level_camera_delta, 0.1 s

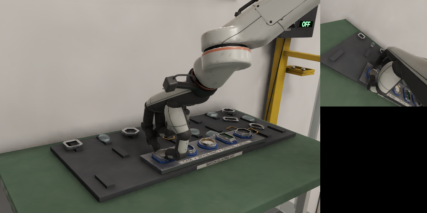R 24 334 696, -1 100 0, -60 0 80, 15, tips 23 41 155, 25 90 157, 9 64 90, -14 61 80, -31 59 72. Base. Camera 370, 2 30 95, 100 -5 0

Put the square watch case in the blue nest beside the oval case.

R501501499500500500485t502519492i503482491m500500500r500500500l500500500 B500500500
